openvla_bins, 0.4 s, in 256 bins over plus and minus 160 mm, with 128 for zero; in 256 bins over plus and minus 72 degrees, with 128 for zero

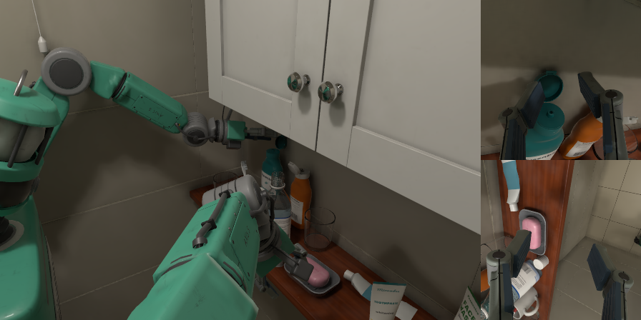R 83 206 633, 41 65 64, -77 62 -13, 62. L 86 -72 1034, 97 5 25, 25 -9 -96, 39. Camera 1764, 0 -90 -44

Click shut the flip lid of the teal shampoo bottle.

128 128 128 128 128 128 136 121 144 116 152 127 143 85
